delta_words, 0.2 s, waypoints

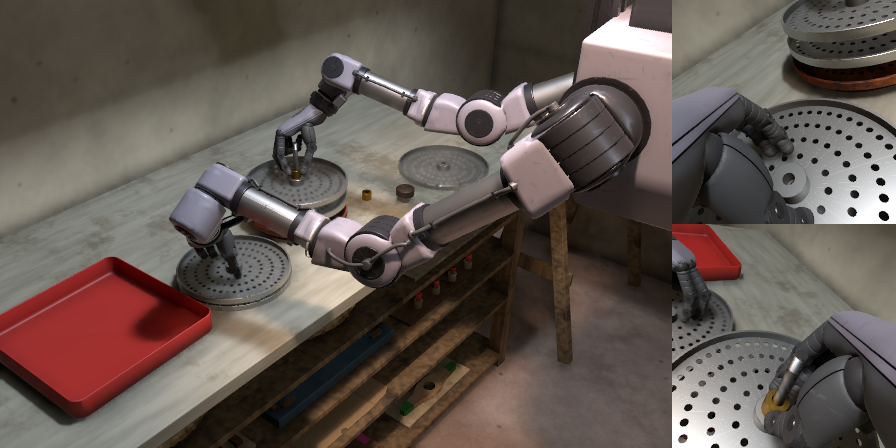R -91 749 1441, -1 95 -32, -100 -1 -2, 13, tips 14 31 124, 22 60 126, 5 58 124, -11 40 60, -27 38 55. L -204 832 1215, 27 96 12, 32 3 -95, 55, tips 15 -13 124, 23 -79 126, 5 -88 125, -11 -40 66, -27 -38 59. Base. Camera 866, 0 52 85, 100 1 0

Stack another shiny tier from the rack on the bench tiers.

R up 3 tipaway 1 close 12t504519494i499489496m500492496r500500499l500500499 L right 1 up 12 away 2 tipaway 0 close 3t500499500i500501500m500505501r500499499l500500500 B500500500
